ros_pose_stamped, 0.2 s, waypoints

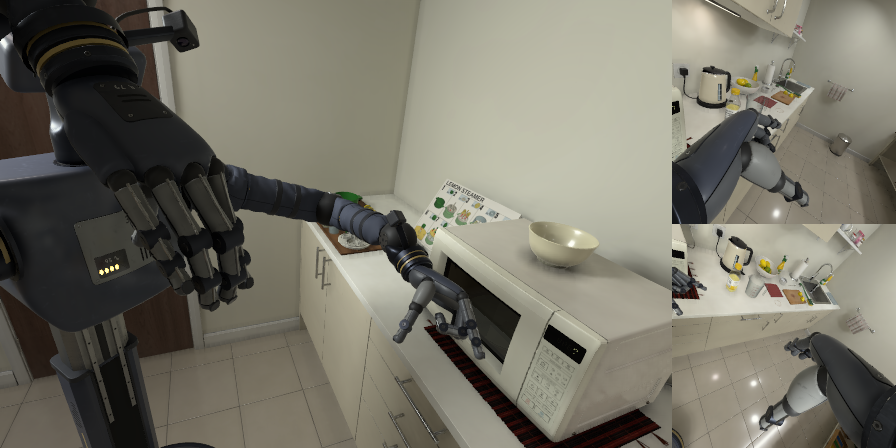R 488 -132 550, 0 0 -100, 100 0 0, 96, tips 15 -12 123, 21 106 124, 4 106 125, -13 107 122, -28 104 102. L 660 153 326, 19 -84 -51, -98 -12 -18, 72, tips 15 12 123, 16 -106 124, 7 -44 74, -10 -40 66, -21 -39 59. Base. Camera 716 -290 701, -44 79 -41, 86 51 6
right_pose: {position: {x: 0.4877, y: -0.1321, z: 0.5505}, orientation: {x: -0.707, y: -0.707, z: 0.000, w: 0.000}}
right_gripper: {position: 0.0960}
right_thumb: {thumb_x: 0.0149, thumb_y: -0.0120, thumb_z: 0.1231}
right_index: {index_x: 0.0211, index_y: 0.1056, index_z: 0.1242}
right_middle: {middle_x: 0.0039, middle_y: 0.1063, middle_z: 0.1253}
right_ring: {ring_x: -0.0125, ring_y: 0.1067, ring_z: 0.1216}
right_little: {little_x: -0.0282, little_y: 0.1043, little_z: 0.1022}
left_pose: {position: {x: 0.6597, y: 0.1529, z: 0.3263}, orientation: {x: 0.621, y: -0.610, z: 0.415, w: 0.265}}
left_gripper: {position: 0.0719}
left_thumb: {thumb_x: 0.0151, thumb_y: 0.0123, thumb_z: 0.1230}
left_index: {index_x: 0.0155, index_y: -0.1055, index_z: 0.1238}
left_middle: {middle_x: 0.0066, middle_y: -0.0438, middle_z: 0.0744}
left_ring: {ring_x: -0.0100, ring_y: -0.0400, ring_z: 0.0663}
left_little: {little_x: -0.0213, little_y: -0.0394, little_z: 0.0593}
base: {forward: 0.0000, left: 0.0000, turn_left: 0.000}

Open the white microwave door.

right_pose: {position: {x: 0.4869, y: -0.1328, z: 0.5511}, orientation: {x: -0.707, y: -0.707, z: 0.000, w: 0.000}}
left_pose: {position: {x: 0.6880, y: 0.1592, z: 0.2970}, orientation: {x: 0.567, y: -0.511, z: 0.589, w: 0.266}}
left_gripper: {position: 0.0712}
left_thumb: {thumb_x: 0.0151, thumb_y: 0.0120, thumb_z: 0.1231}
left_index: {index_x: 0.0164, index_y: -0.1057, index_z: 0.1242}
left_middle: {middle_x: 0.0060, middle_y: -0.0437, middle_z: 0.0760}
left_ring: {ring_x: -0.0099, ring_y: -0.0398, ring_z: 0.0672}
left_little: {little_x: -0.0210, little_y: -0.0395, little_z: 0.0592}
base: {forward: -0.0002, left: 0.0000, turn_left: 0.000}
